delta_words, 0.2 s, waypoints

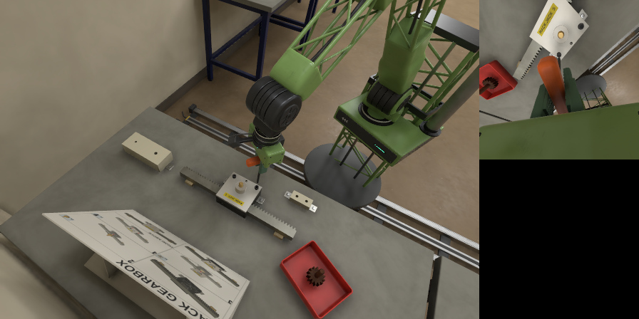R 84 600 409, -1 100 0, -36 0 93, 17. Base. Camera 763, 3 81 59, 100 -4 0

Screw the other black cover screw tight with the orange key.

R down 18 close 17 B500500500
